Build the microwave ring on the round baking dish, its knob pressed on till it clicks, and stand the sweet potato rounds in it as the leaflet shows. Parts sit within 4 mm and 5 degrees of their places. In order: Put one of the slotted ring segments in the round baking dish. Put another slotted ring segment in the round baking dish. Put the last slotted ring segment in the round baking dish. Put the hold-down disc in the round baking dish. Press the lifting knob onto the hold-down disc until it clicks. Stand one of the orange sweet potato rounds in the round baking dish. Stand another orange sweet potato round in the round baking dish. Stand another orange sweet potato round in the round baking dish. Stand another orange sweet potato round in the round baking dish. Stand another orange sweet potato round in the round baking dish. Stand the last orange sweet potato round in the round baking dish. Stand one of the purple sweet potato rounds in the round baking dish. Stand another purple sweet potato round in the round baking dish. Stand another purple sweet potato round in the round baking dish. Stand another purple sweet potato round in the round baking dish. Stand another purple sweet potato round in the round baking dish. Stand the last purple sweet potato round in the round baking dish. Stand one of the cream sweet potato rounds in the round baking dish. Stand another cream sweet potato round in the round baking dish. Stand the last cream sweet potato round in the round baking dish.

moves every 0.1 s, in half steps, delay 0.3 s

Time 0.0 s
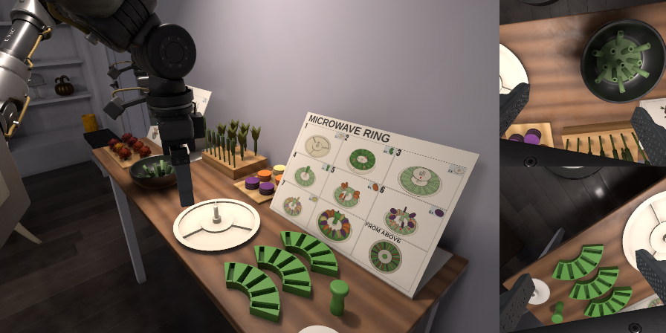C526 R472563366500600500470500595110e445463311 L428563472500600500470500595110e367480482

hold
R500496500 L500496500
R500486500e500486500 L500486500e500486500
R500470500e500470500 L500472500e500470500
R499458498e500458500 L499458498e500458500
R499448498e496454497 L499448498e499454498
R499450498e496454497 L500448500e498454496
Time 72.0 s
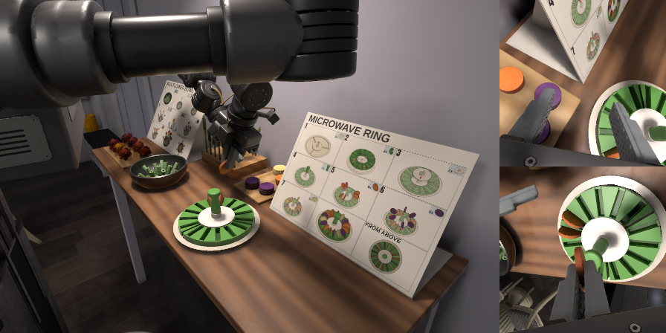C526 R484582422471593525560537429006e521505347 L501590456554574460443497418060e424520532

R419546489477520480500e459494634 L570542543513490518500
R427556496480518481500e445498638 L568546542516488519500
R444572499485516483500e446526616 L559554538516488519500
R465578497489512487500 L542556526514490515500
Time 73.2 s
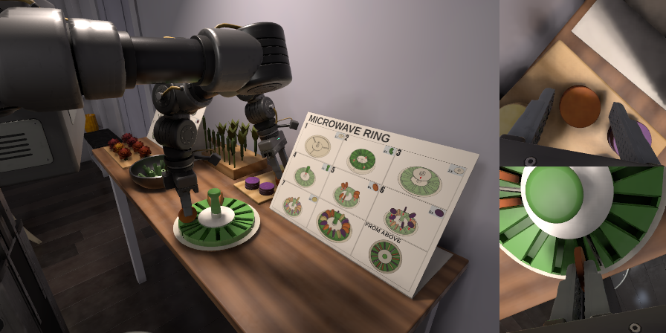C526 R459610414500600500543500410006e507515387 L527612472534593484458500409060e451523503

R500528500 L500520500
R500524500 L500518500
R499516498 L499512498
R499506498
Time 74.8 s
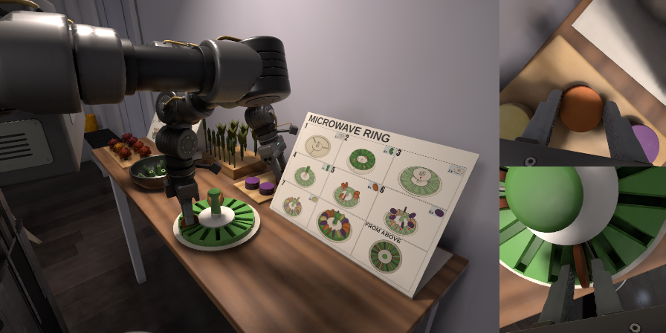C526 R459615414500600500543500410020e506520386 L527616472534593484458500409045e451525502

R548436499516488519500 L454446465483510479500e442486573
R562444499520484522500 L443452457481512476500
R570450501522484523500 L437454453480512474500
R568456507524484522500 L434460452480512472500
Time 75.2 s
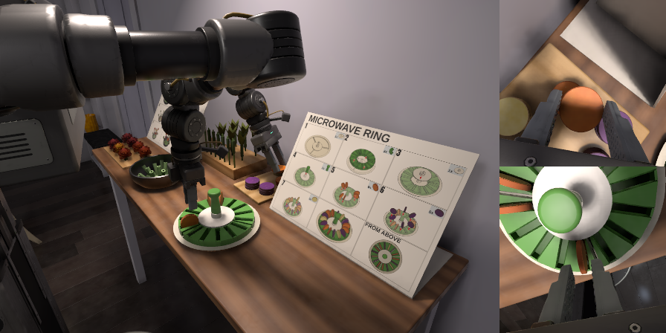C526 R463602414493600506548509413020e511511379 L523605469542588477454498411045e446521512

R564456517526484521500e519490397 L432460453480512472500
R558456527526484521500 L432462453481510471500
R553454541526484521500 L432464453481510471500
R547456550526484521500 L432466453481510471500
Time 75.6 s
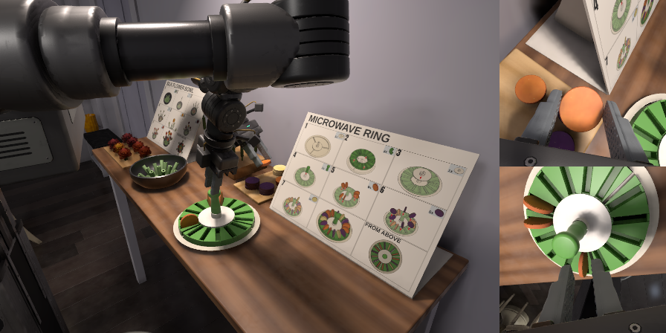C526 R478592415476595521554531422020e520507352 L509595459555574462446496416045e431522526

R543458559527486518500 L437466453481510469500
R534464566527486518500 L444468454482510469500
R514486573526488516500 L463480460486508476500e461546502
R494510574525490514500 L484490468488504481500e480536496
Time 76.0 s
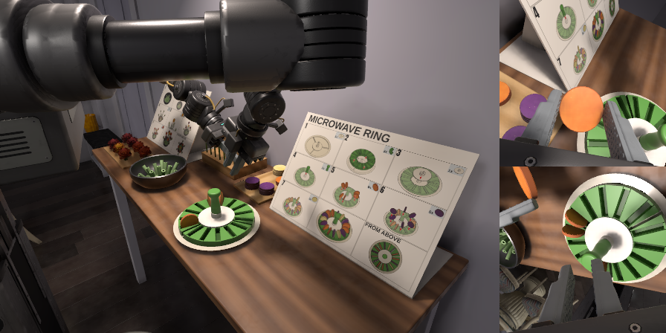C526 R489582424459585534557553437020e522506340 L495587449565556449440497420045e416530535

R478528555516494510500 L497498481e493524495
R473534536509496505500
R479524517
hold
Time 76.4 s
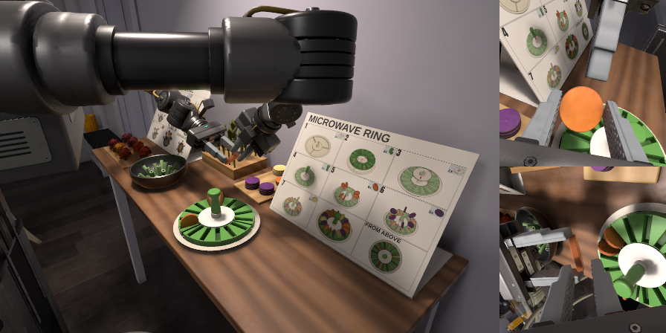C526 R491580439447572544555569453020e521512345 L488583442571540441436500423045e407540536

hold
hold
hold
hold
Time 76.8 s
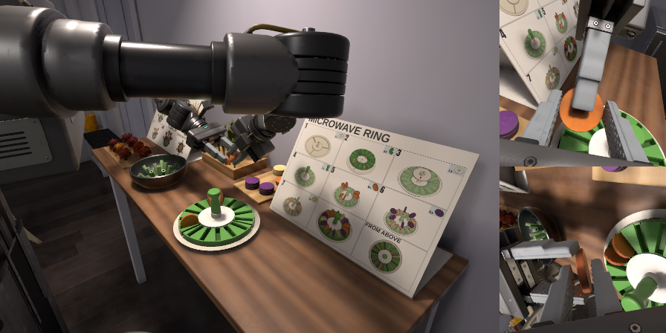C526 R488584442446571545555571455020e520517349 L488583442571539441436500423045e407541535

R499500498500500500487
hold
hold
hold
hold
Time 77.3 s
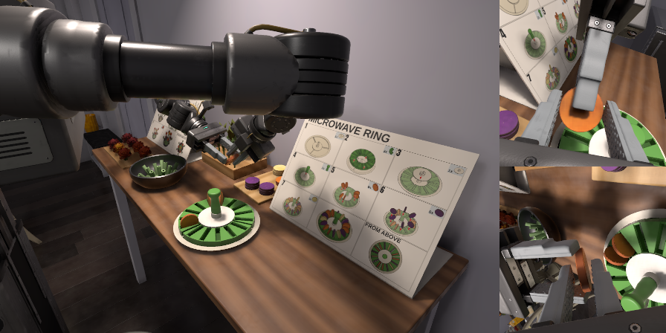C526 R488584442446571545555571455020e520517349 L488583442571539441436500423045e407541535

hold
R498498501500500500497 L499500498500500500514
hold
hold
R500500500501500502506
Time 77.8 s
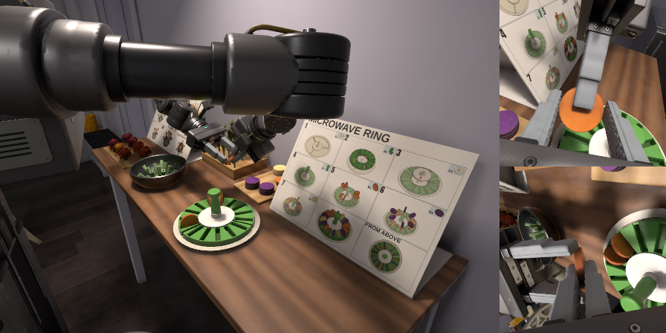C526 R488584442446571545555571455007e520517349 L488583442571539441436500423046e406541535

hold
R500500500500500500500
R506490495499500498500 L495496507503500501500
R517476485498500496500 L485492519504500505500
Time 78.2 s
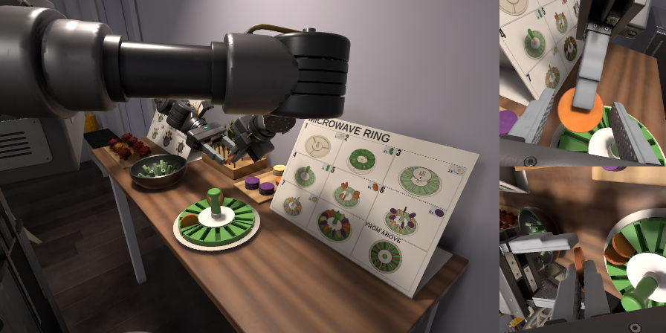C526 R488584442446571545554571455005e520517349 L488583441571539441436500423060e407541535

R523470466495500494500 L494498529508500512500
R518474442489500487500 L521514539514498520500
R504492422483500479500e507452459 L546524544519498524500
R487512410479500475500e502458463 L562530545520498526500
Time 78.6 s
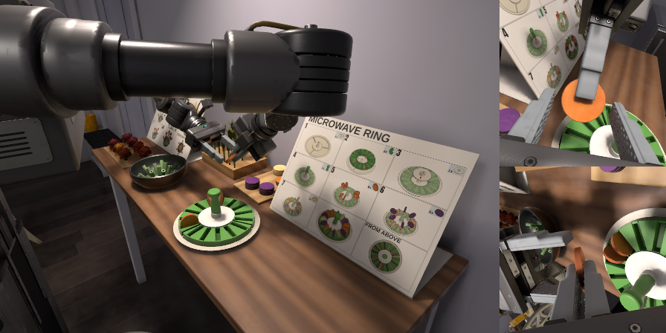C526 R490582440446571545555570454006e521515348 L487583443570541442436500423060e405539537

R470528412475500472500e500466482 L569534544518498527500
R458534425475500472500 L569536544517496525500
R447536437474500470500 L571536545519496524500
R441534453475500472500 L570538543519496524500
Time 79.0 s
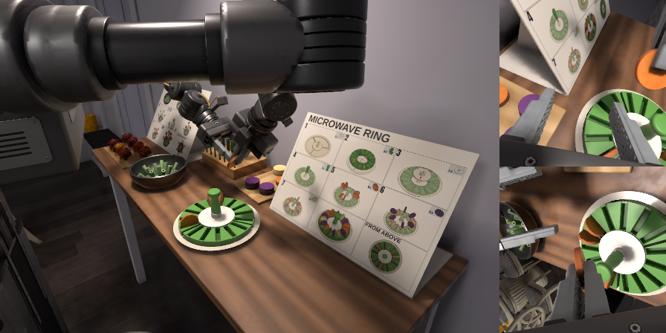C526 R490580425457582537563557447006e522506339 L495587452563558449437499422060e414529536

R434536466475500472500 L572540543521496525500
R429538479477500471500 L572544543521496525500
R433552486477500471500 L567548541521496525500
R445572492479500475500 L560556540521496525500
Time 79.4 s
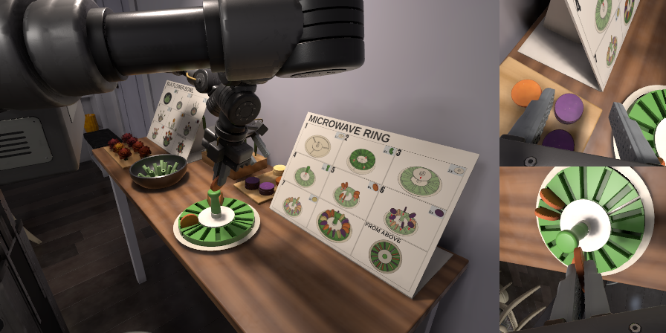C526 R480588412475595521572532439006e521502345 L510595461552575458439498420060e429522528

R462578494484500481500e456546606 L541556529518496522500
R485570496493500490500 L520552513514498515500
R496548497497500495500 L504540503511498508500
R501522497
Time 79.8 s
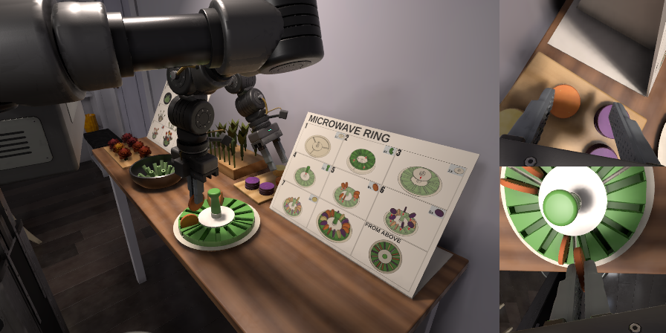C526 R466599408495600504576507435006e514506373 L525605470538588472442499419060e446520511

R500504500500500500500
L498500501500500500500
R498498501 L500500500
hold
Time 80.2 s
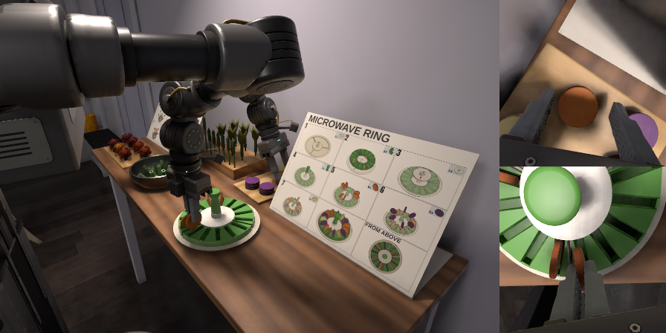C526 R464610408500600500576500435006e510513381 L527614471531593479443500418060e451523503

hold
R500512500 L503510501
R500524500 L504520503
R502528499 L502524504
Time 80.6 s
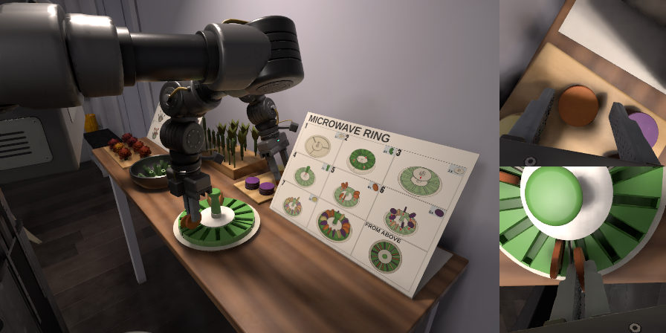C526 R464610408500600500576500435006e511513380 L527614471531593479443500418060e452523502

R502526499 L501522502
R499516498 L500514500
hold
hold
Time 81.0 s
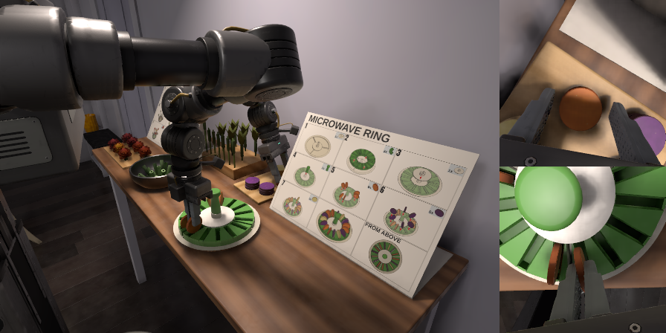C526 R464614408500600500576500435006e510517380 L528617472531593479443500418060e452525501

R500500500500500500514 L497500499500500500484
hold
L500500500
hold
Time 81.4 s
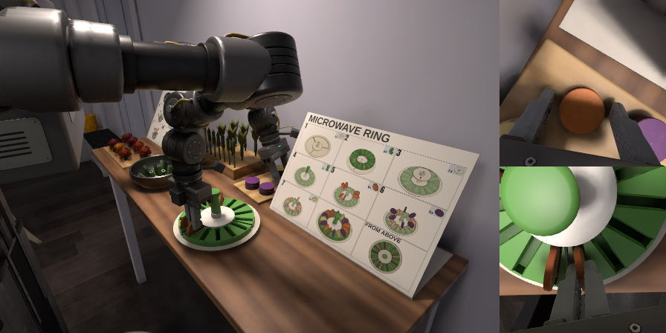C526 R464616408500600500576500435006e510519380 L528618472531593479443500418060e452526500

R500496500 L500496500
R498480501 L500480500497502499500
R501462502503502501500 L498460496495506498500
R512446507509506505500 L491444482489512496500
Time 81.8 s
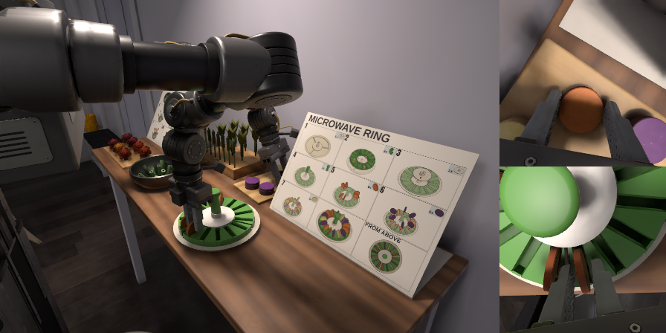C526 R464616408500600500576500435020e510519379 L527619472531593479443500418046e452526500

R527440509514510506500 L481440469483518493500
R542440513520514508500 L475444459479522490500
R551446517523516511500 L472452452477522489500e470488544
R557450521524518513500 L471458450476522487500e468496540
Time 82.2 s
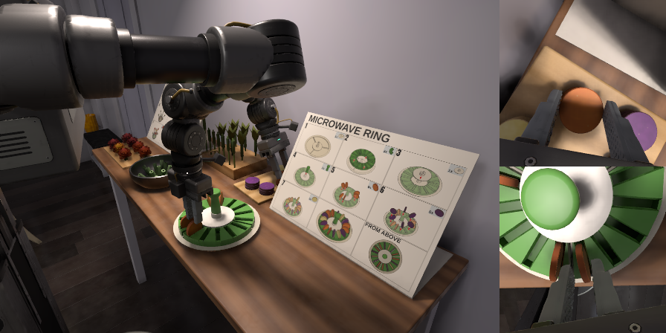C526 R465609409498600503575503434020e512513377 L527612471531591474439498420045e450522504

R560454522525518514500 L471462450475524486500e467504536
R557458521525518514500 L470464452474522484500
R557460521523518515500e510498408 L467466451474522484500
R557462521523516515500e506498412 L467466451476520483500
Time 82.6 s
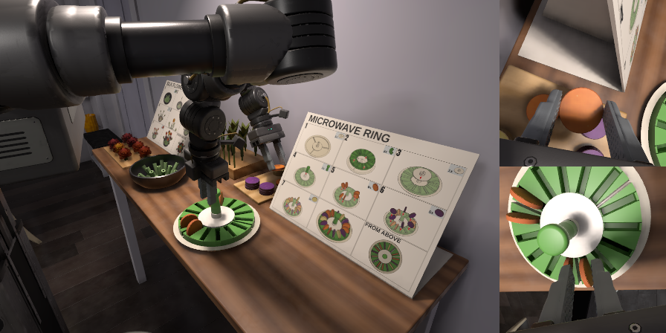C526 R475597412493598519566519427020e519506357 L521601461532583455427491432045e444519514

R557462521524516517500 L470466452475520481500
R558464523524516517500 L469466451475518481500
R557466525522516518500 L469466451477518480500
R556470528522516518500 L471466450476516478500
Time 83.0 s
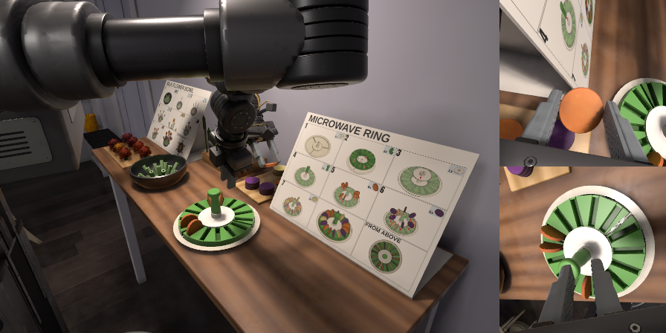C526 R488588416486592537553539425020e522506337 L514593451533569436416490446045e437522520

R551476531522514518500 L474470452476514478500
R538492541520512519500 L481482458480512481500
R526508552520512517500 L493490463484510486500
R508524547512508512500 L500498478
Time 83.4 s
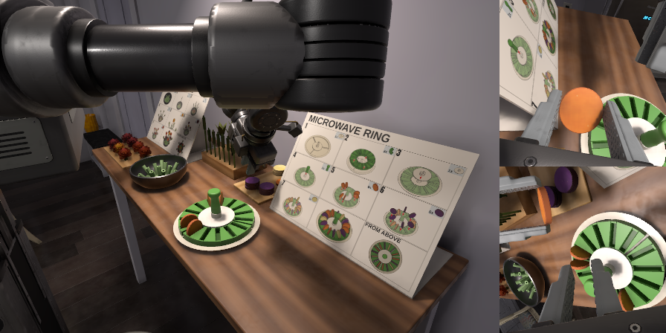C526 R500581422480582554538557427020e521509324 L508586440533552421409495459045e432528524

R495530536507504505500 L501500493
R492518520
R495506507
R498498501500500500500
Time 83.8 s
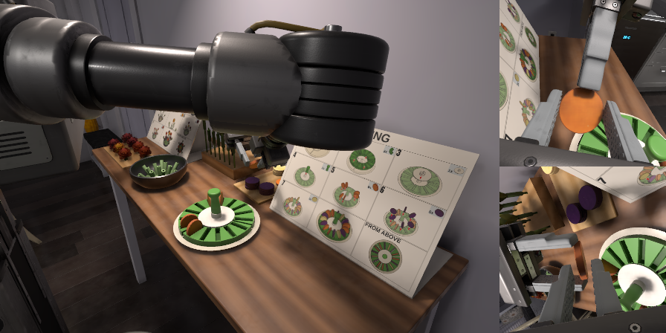C526 R506581430476572565526569433020e520517325 L505583433532540414406500466045e431533523

hold
hold
R500500500500500500487
hold
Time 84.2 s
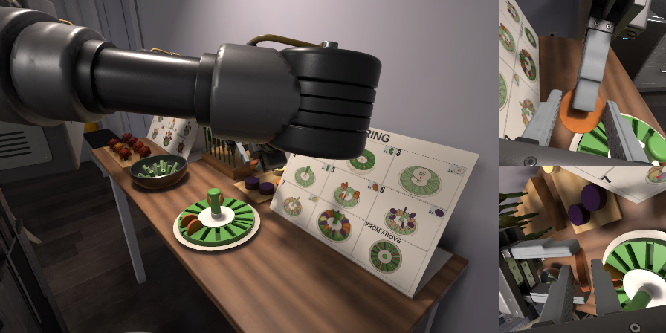C526 R505584433475571566524571434020e520519327 L505583433532539414406500466045e431533523

hold
hold
L500500500500500500514
R498500501500500500497
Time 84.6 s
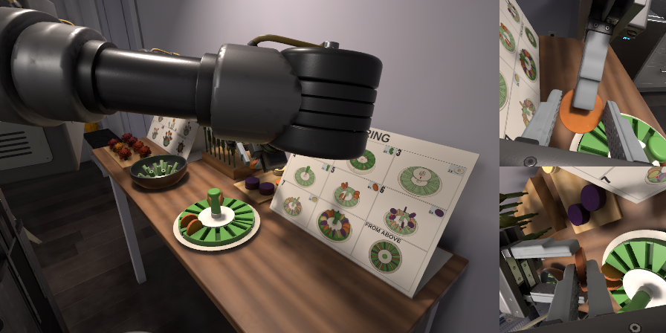C526 R505584433475571566524571434007e520519327 L505583433532540414406500466046e431533523

hold
hold
R501498497500500500506 L499500503
R505486484495504503500 L495496516504496505500
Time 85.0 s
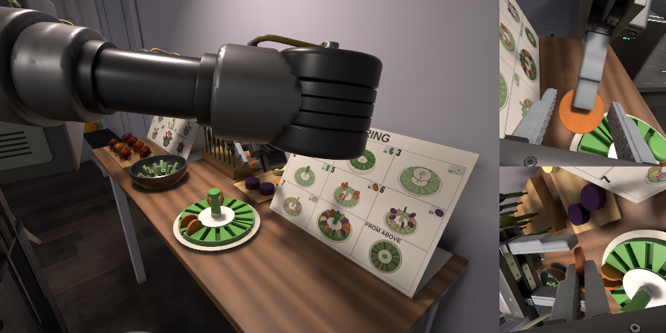C526 R505584433475571566524571434006e520519327 L506583433532540414406500466060e431533523

R507476470488508504500 L493494530509494509500
R501484466480514505500 L501500542512490516500
R491498469475520508500e504466507 L511512546517486521500
R487510473470524508500 L522520549520484522500
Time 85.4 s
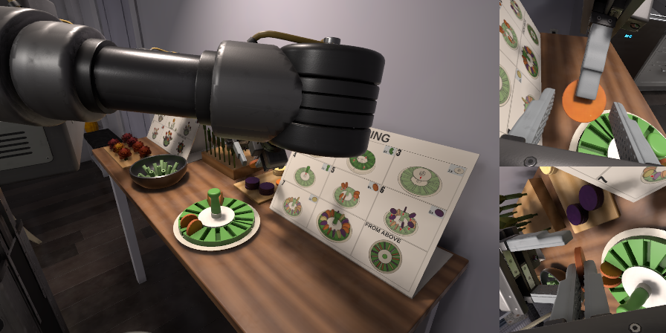C526 R506583431476572565522569431006e520518326 L505583435532542415407499464060e430533524

R484514477470524508500 L527524545520484522500
R482518478470524506500 L528526544520482522500
R482518478470524506500 L529526541520480519500
R481516480471526505500 L529528541520480517500
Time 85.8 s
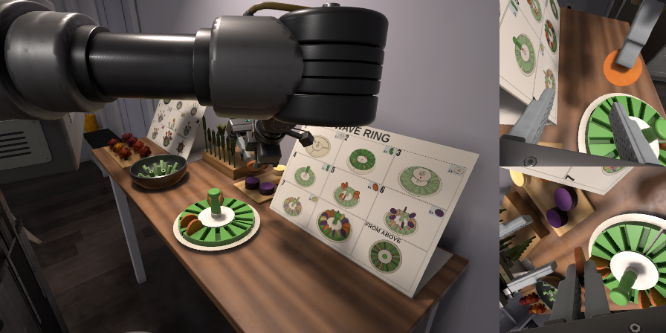C526 R504583425481582554507556418006e521512326 L508586445533557425412491454060e430526526

R480518481472526503500 L529528541520480517500
R480520481471528501500 L530530543520478517500
R480522483473528500500 L531530540521476516500
R482522482473528500500 L531530540520476514500
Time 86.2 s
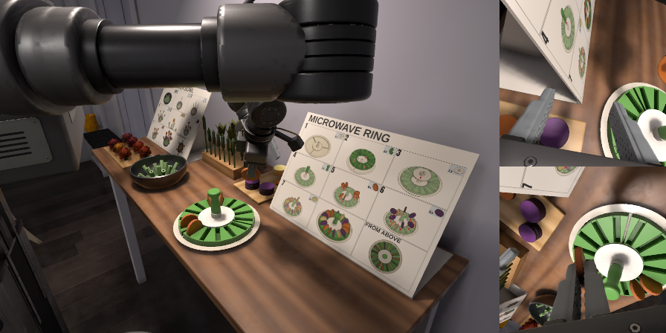C526 R500586421486591539488538408006e522508334 L514592454534571438421486440060e435522522

R481524480475528499500 L528530540520476513500
R481528480474528497500 L527534538521476512500
R481534480473528495500 L527536538521476512500
R483546484475530494500 L524540535521474510500
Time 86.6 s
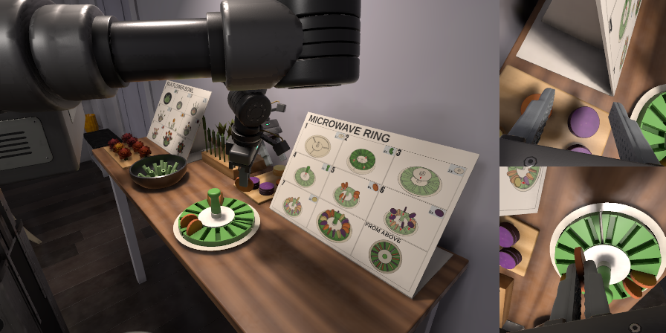C526 R496591417492597523469519407006e521506344 L521598463535582455434487426060e442519517

R486560485477528494500e484526563 L519546531520474508500
R491564491484520495500 L512548519516478505500
R496560495492510497500 L504542509513484503500
R498536496497504499500 L499526503
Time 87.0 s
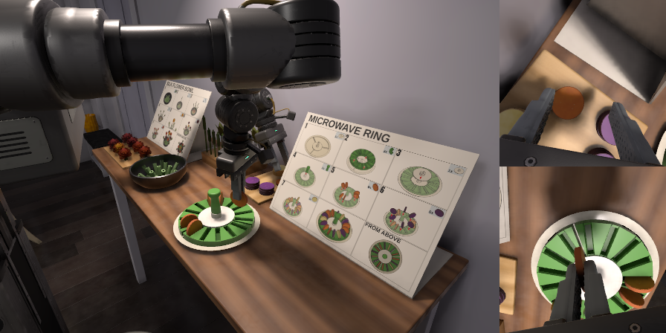C526 R492600413498600506450504414006e519508357 L526606470534590474450495414060e448519509

R501514497 L499508498503498501500
L499500498
hold
R498500501 L500502500
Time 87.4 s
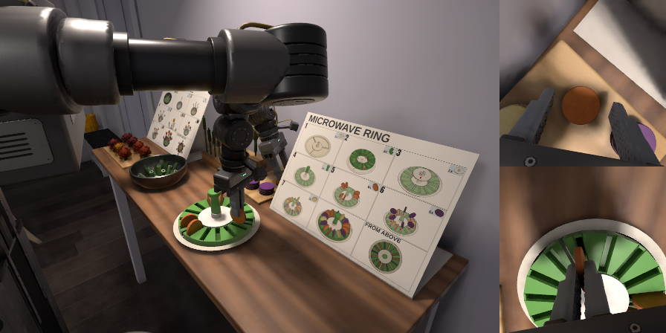C526 R492610412500600500444500417006e517516363 L528614472534593484458500409060e451524503

R498510501 L501514497
R498522501500502500500 L500526496
R500528500 L499532498
R500526500 L500530500
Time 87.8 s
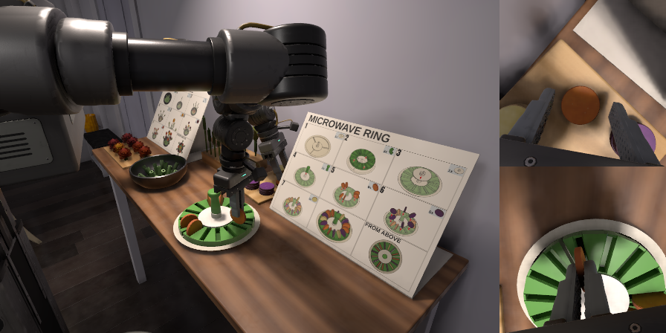C526 R492610412500600500444500417006e517516363 L528614472534593484458500409060e451524503

R500516500 L500518500
hold
L500500500
R499498498500500500514 L500500500500500500484
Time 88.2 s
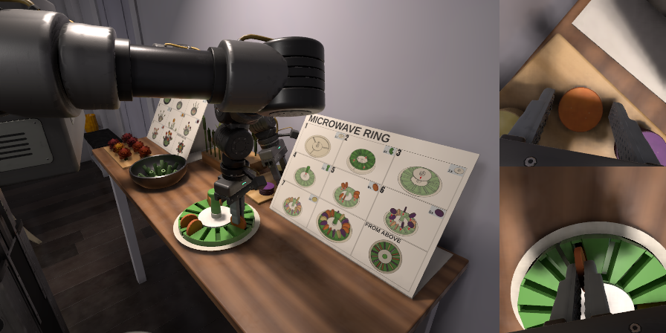C526 R491616412500600500443500418006e517520364 L528620472534593484458500409060e452528501

hold
R500500500
hold
hold
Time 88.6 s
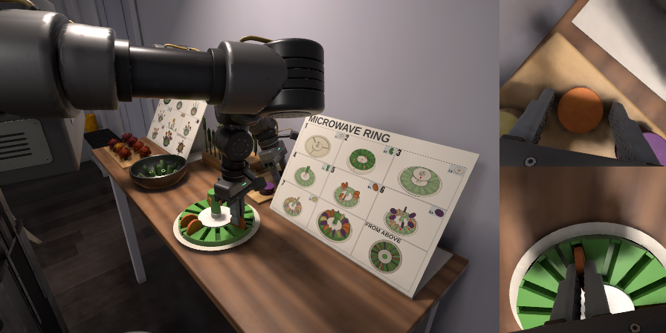C526 R491616412500600500443500418013e517520363 L528621472534593484458500409060e452528500

hold
R500496500 L500496500
R500476500502498499500 L499476498499502498500
R501452502505494497500 L497454495495506498500
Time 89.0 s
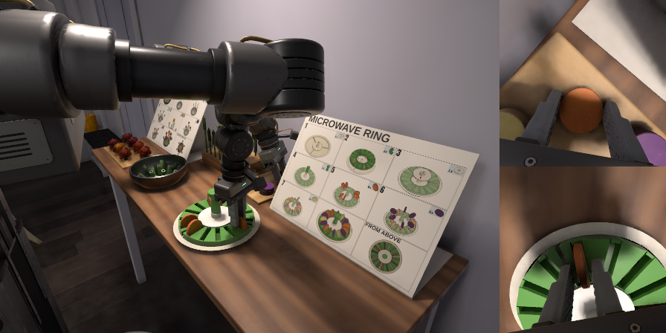C526 R492616412500600500443500418020e517520363 L528621472534593484458500409045e452528500

R503438505514486497500 L488440481487516495500e485462537
R509436509521480497500 L479438466482524491500
R511442513524476495500 L473446458479528490500
R513450514527474491500 L473452453477530489500
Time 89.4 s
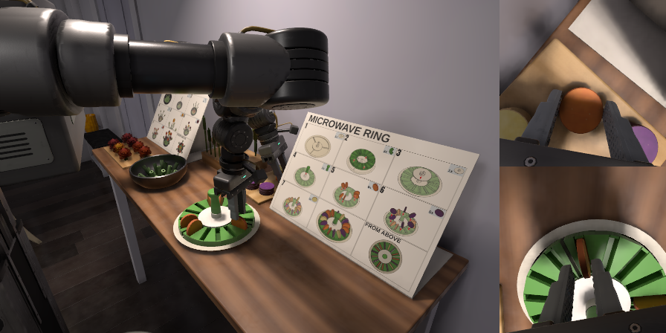C526 R492609412501600503446503416020e517517362 L527614471534592480455498411045e451525503

R513458514529474490500e513478440 L470458452476530487500
R514462511526476489500e509486442 L470460452477528485500
R512462512526476489500e508494440 L469462451476528483500
R513462514525476488500 L470464452476528483500
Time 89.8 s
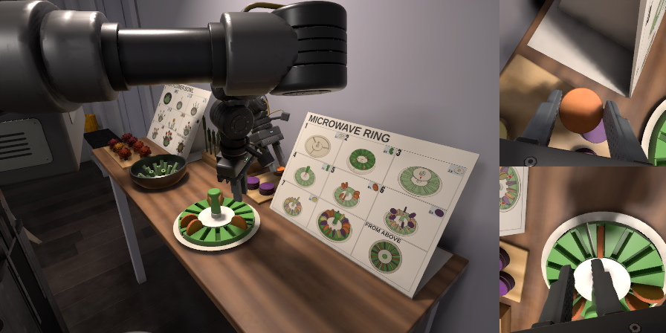C526 R494597415504598522462522410020e520510352 L522603462535585460437490423045e445520512

R515464513526476485500 L468464453478526482500
R516466514528478484500 L471462454479524479500
R513468514528478484500 L470464452476522478500
R512468516525478483500 L470466452475522477500
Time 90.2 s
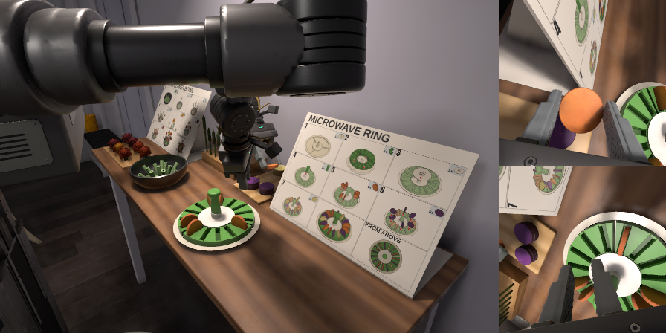C526 R497589417507591541481541411020e522508340 L515595452534572440421487440045e439522519

R514472520524478481500 L470466452477520476500
R515476526526480480500 L474468452479518475500
R515488535526482480500 L483478457480516478500
R517500543523482480500 L492490461485512483500
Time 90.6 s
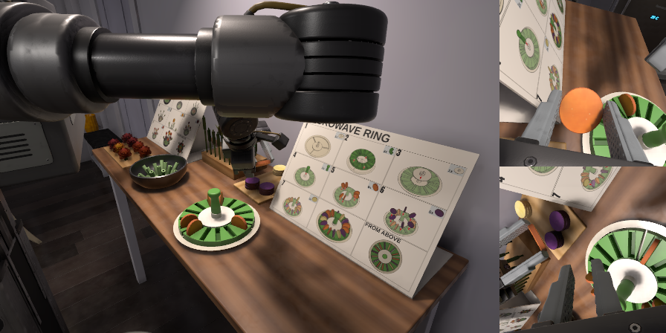C526 R501582421510581558502558419020e521511327 L509587442533555423411492455045e433527524

R514518547517488485500 L499496476491506491500
R510530544509494491500
R503524530505498497500
R499508512
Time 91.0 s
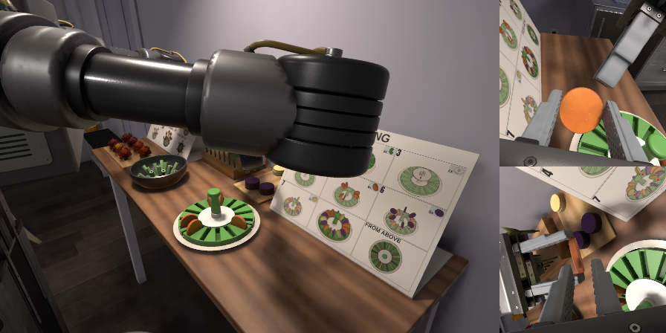C526 R504581428512568572522569431020e519520320 L505583433532540414406500465045e431533524

hold
L499500498
hold
hold
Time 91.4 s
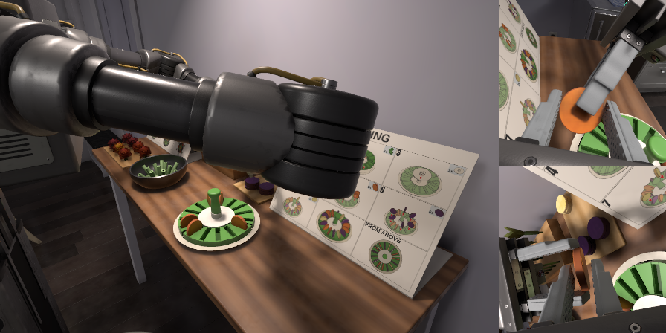C526 R505585433512566574524571434020e519527322 L506583433532539414406500465045e431533524

R499500503500500500487
hold
hold
hold
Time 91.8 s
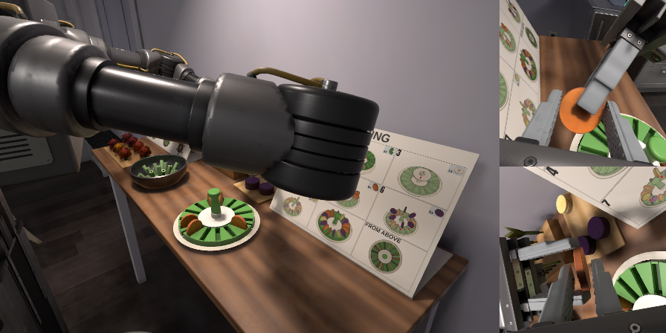C526 R505585433512565575524571434020e519527322 L506583433532539414406500465045e431534524

hold
R500500500500500500497
L498500501500500500514
hold
R499500498500500500506
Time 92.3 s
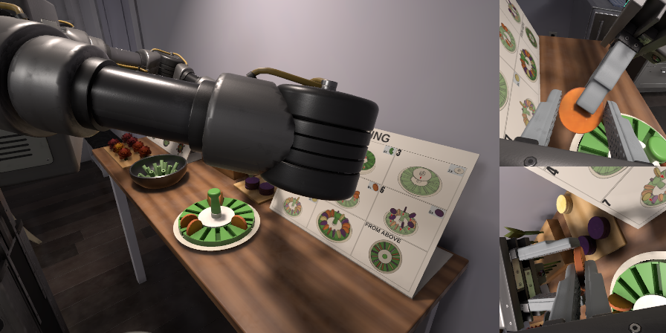C526 R505585433512565575524571434007e519527322 L506583433532539414406500465046e431533524

hold
R497492490498500501500 L497498508503500501500
R495482476493502504500 L491494527510502502500
R490482467484504508500 L487498542518502505500
